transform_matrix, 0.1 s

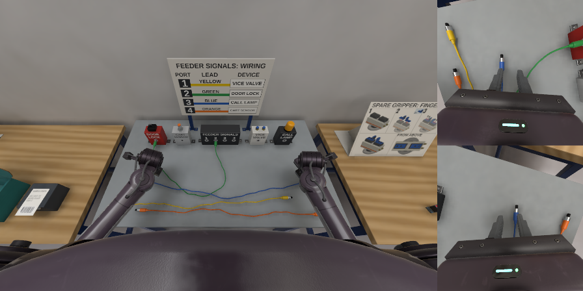R 414 -397 73, 16 -39 -91, -93 -37 0, 30. L 423 314 73, 16 39 -91, 94 -33 3, 30. Base. Head 0 55. Camera 126 0 724, 57 0 -82, 0 -100 0
right matrix: 0.341 -0.927 0.156 0.414 -0.842 -0.375 -0.389 -0.397 0.419 0.001 -0.908 0.073; gripper: 0.030
left matrix: 0.285 0.945 0.162 0.423 0.862 -0.327 0.388 0.314 0.420 0.029 -0.907 0.073; gripper: 0.030
base: 0.000 0.000 0.000
head: 0.000 0.961

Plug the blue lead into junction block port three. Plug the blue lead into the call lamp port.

right matrix: 0.252 -0.961 0.113 0.404 -0.873 -0.276 -0.403 -0.391 0.418 0.003 -0.908 0.062
left matrix: 0.243 0.962 0.123 0.410 0.873 -0.272 0.405 0.319 0.423 0.009 -0.906 0.062
head: -0.003 0.961
